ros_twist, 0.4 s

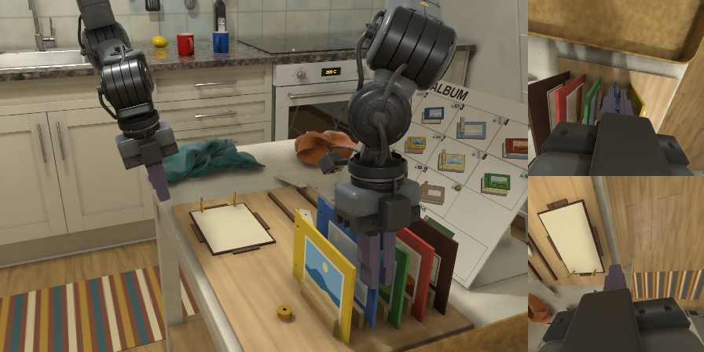R 308 -39 907, -6 20 -98, 33 -92 -21, 0. L 603 280 926, 13 5 -99, 34 -94 0, 9. Base. Camera 1111 114 1283, -92 4 -40, 4 100 1

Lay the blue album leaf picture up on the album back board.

right_twist: {linear: {x: 0.000, y: 0.000, z: 0.000}, angular: {x: 0.00, y: 0.00, z: 0.00}}
right_gripper: {position: 0.000}
left_twist: {linear: {x: -0.178, y: -0.063, z: 0.077}, angular: {x: 0.00, y: 0.00, z: 0.00}}
left_gripper: {position: 0.000}
cmd_vel: {linear: {x: 0.000, y: 0.000}, angular: {z: 0.000}}
